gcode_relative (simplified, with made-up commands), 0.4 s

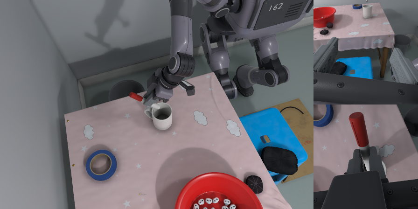R 367 -646 189, -14 -51 -85, -97 26 0, 16. L 406 109 249, -2 -97 -23, -97 8 -24, 94. Camera 805 -706 899, -50 10 -86, 29 95 -6

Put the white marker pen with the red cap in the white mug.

T1 G91 G1 X0.4 Y5.0 Z-7.8 A-1.1 B0.4 C0.0 S0.3
